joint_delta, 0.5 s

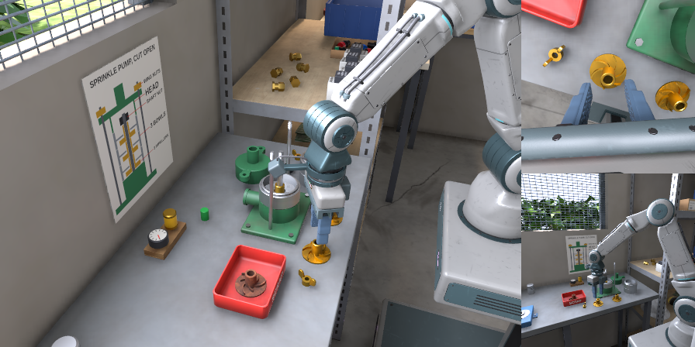R joints -21 20 20 112 -9 50 18, 414 274 66, 0 0 -100, 46 -89 0, 40. Torso joints 441. Base. Camera 303 912 629, 28 -78 -56, -94 -34 1

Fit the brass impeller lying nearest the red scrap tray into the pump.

R495520494511490470506500 B500500500
